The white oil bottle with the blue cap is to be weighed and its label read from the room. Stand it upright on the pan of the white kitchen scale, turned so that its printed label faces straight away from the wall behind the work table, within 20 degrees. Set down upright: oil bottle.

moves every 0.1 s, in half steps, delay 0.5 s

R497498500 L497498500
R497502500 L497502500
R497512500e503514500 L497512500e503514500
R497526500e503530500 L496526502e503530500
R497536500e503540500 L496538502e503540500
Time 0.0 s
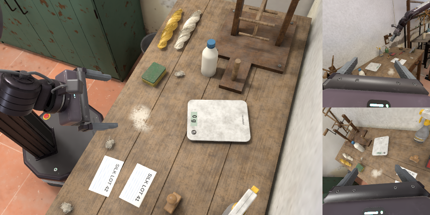C559 R459636334558573535514534407110e344564304 L436616465548507413416533457110e329631542

R499544502e504544498 L497548500e501544498
R496552502e507546498 L497552500e498546499
R497546500e504544498 L499546502e501544498
R497538500e503542500 L497540500e503542500
R497540500e503542500 L497540500e503542500
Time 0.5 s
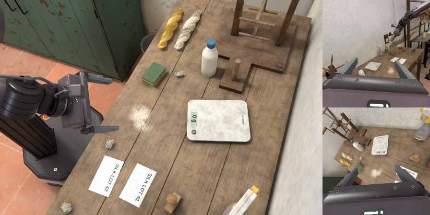C559 R459642334558573535514534407110e344570304 L436621466548507413416533457110e329637542

R497540500e503542500 L496540502e503542500
R497540500e504542498 L497540500e503542500
R497538500e503540500 L497538500e503540500
R497538500e503542500 L497538500e503542500
R497538500e503544500 L497540500e503542500
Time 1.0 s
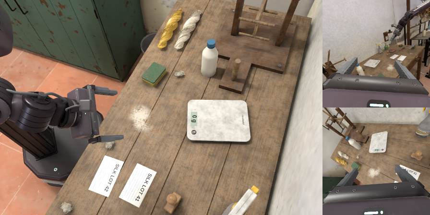C559 R459656334558573535514534407110e344582304 L436636465548507413416533457110e329649542

R499536502e503542500 L497538500e503542500
R499530502e500540500 L496530502e504540501
R497516500e500528500 L497516500e504528501
L497504500
hold
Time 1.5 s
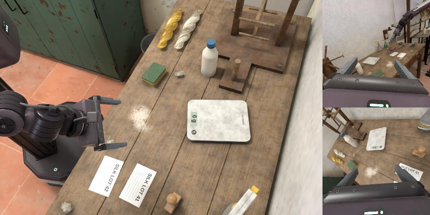C559 R459666334558573535514534407110e344594304 L436646465548507413416533457110e329660542

hold
hold
hold
R505502516500500500487
R514502535
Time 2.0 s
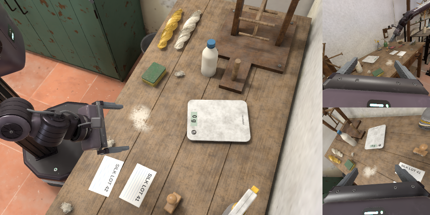C559 R459670334558573535514534407110e344599304 L436650465548507413416533457110e329666542

R526502556498504499500
R534502572496506499500
R540502584492510497500
R542500588491514496500
R538500584490516497500
R535500577490516497500
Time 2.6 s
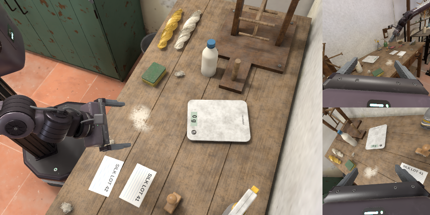C559 R463671341559573534513533407097e349600303 L436651465548507413416533457110e329666542

R527498562492512497500
R517496537495508496500
R511496523498506496500e562600503
R507496520497506498500e573642516
R506498519498506499500e568626529
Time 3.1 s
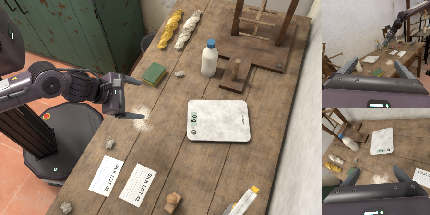C559 R473672362563574522503526403097e375610300 L436651466548507413416533457110e329666542

R507502520497504500500e555572533
R508500523496504499500e546522529
R507496525497504498500e540506527
R506498526497506498500e540494527
R509498529496506499500e543480526
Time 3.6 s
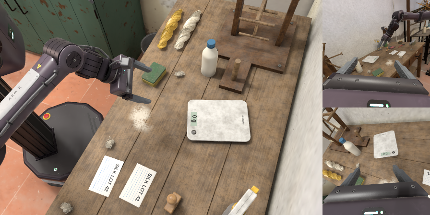C559 R478672372566574514495522403097e393638303 L436651465548507413416533457110e329666542

R513496529497506498500e540472527
R512498528497506498500e536466529
R510498527496506499500e538464530
R512498528496506499500e535462533 Le502496501
R515500538496508499500e543452546
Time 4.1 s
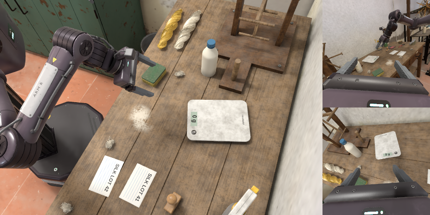C559 R481672378567573508491519402097e404639310 L436651466548507413416533457110e329666542

R523500554494512498500e555436570
R531498567491514496500e563424597
R536500576488516496500e561422624
R539502583488518496500e553428645
R541504587488520496500e539444657
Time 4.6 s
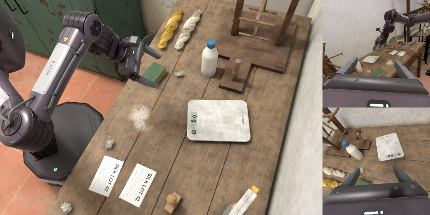C559 R485672386568573502485516402097e414628319 L436651465548507413416533457110e329666542

R542506585488518496500e522456667
R546514583490516497500e505472667
R550518581491514496500e495500660
R551528566495510496500e496532631
R546540549497506498500
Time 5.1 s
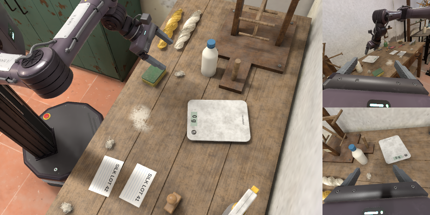C559 R495672407570570484471507405097e428608353 L436651466548507413416533457110e329665542

R535540523
R522534504
R511520495
hold
hold
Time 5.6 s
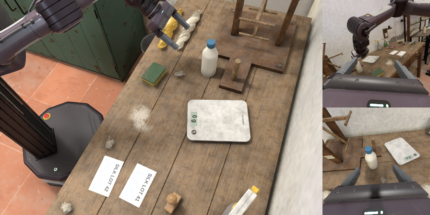C559 R510679429568565467457500410097e427610391 L436651466548507413416533456110e329666542

hold
hold
R498500496
R496500495e504512501
R496498492
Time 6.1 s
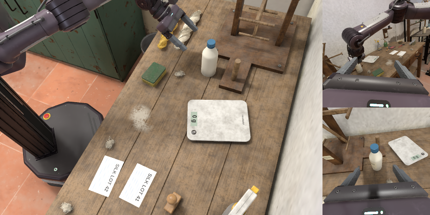C559 R514683429569565468457500410097e428614393 L436651466548507413416533457110e329666542

hold
hold
hold
R509512491
R523526485
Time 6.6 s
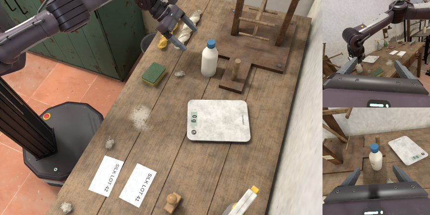C559 R514683429568565468457500410097e428614392 L436651466548507413416533457110e329666542

R539540477499500502500
R550550472
R553554472
R552552473e499576522
R542542476e496572522
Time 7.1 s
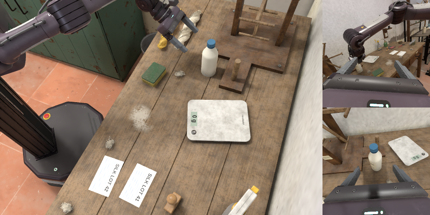C559 R516686428568565468457500410097e429617392 L436651466548507413416533457110e329666542

R532536476e488562531
R523522485e482554539
R511514491e480546537
R501506491e486528522
Re494512508
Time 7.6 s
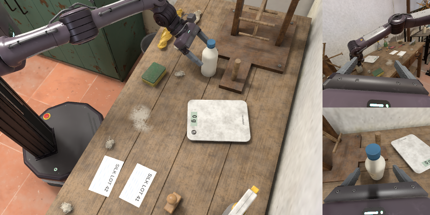C559 R532701421568566467457499410097e429633397 L436651466548507413416533457110e329666542

hold
hold
hold
hold
R494498495502500501460
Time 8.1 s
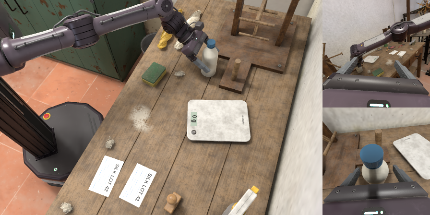C559 R535704419568566467457499410097e426641403 L436651466548507413416533457110e329666542

R492498494502500501460
R492498494500500500460
hold
R494498495501500498460
R494496495501500498472
hold
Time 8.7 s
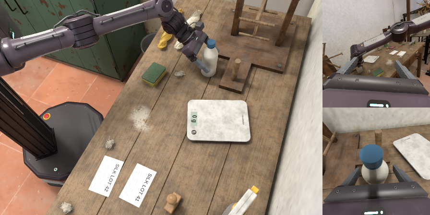C559 R535705419567566467457499410097e426641403 L436651466548507413416533457110e329666542

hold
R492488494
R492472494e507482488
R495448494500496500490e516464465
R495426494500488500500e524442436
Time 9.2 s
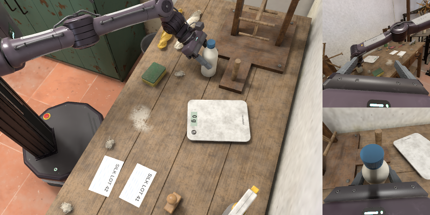C559 R535704419568566467457500410058e426640402 L436651466548507413416533457110e329666542

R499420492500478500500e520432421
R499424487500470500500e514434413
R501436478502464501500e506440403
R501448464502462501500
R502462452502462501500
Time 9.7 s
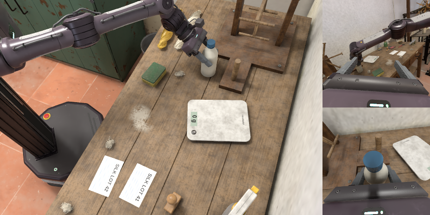C559 R535694419569566470461499408059e431631392 L436651466548507413416533457110e329666542

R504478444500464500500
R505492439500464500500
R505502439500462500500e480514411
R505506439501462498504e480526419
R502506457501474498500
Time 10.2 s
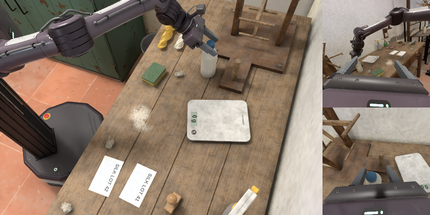C559 R536679413575566492489500401059e432615363 L436651466548507413416533457110e329665542

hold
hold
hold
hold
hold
